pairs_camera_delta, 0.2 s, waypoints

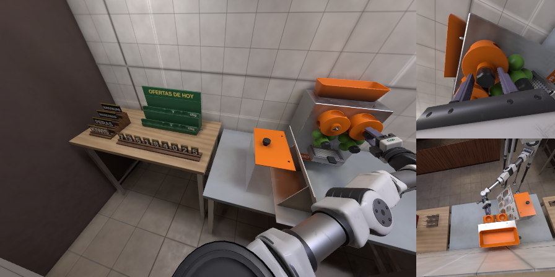R 718 -16 618, 16 -59 79, 53 73 43, 52. Base. Camera 714, 0 -76 -65

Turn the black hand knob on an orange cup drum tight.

position x=+1 y=+0 z=-1 rotation rx=+2.0 ry=+2.6 rz=+1.6 | base forward=+0 left=+0 turn_left=+0.0
